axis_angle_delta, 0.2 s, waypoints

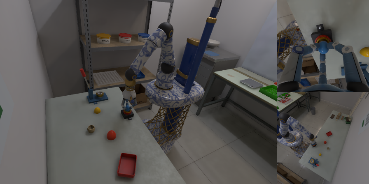R 440 119 854, 1 0 -100, 74 -68 1, 25, tips 0 -18 146, 18 11 146, -20 11 146. Base. Camera 808 829 1527, -43 -71 -56, -88 46 11

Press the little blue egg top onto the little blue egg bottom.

position: 0.0 0.1 -0.7; gripper: 1.1; thumb: 0.0 1.0 -0.4; index: -1.3 -0.7 -0.6; middle: 1.4 -0.7 -0.6
base: 0.0 0.0 0.0
